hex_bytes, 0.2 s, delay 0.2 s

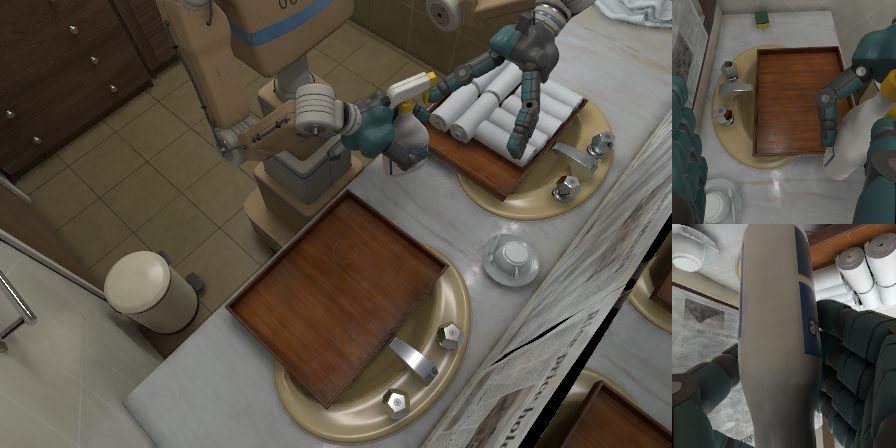R 137 763 600, 75 63 22, -25 -4 97, 46, tips 0 -37 179, 43 34 184, 14 34 184, -14 34 184, -43 34 184. L 239 637 550, -57 58 -58, -71 1 70, 156, tips 0 96 180, 43 -93 183, 14 -93 183, -14 -93 183, -43 -93 183. Camera 1886, -4 89 46, 100 4 0

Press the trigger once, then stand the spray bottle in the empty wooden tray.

8887AF80B85480A84BCD880080080080080080080080080080080080080080080071776B6A88008008000008007E1807800800800800800800800800800800800800
